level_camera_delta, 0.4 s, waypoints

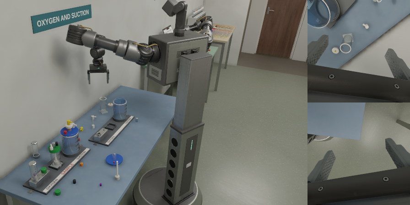R 230 769 2159, 0 100 0, 1 0 100, 98. L -333 744 1709, 0 100 0, -97 0 -23, 110. Base. Camera 1052, 3 46 89, 100 -6 0

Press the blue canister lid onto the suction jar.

R495500500500500500500 L497502499500501500500 B500500615
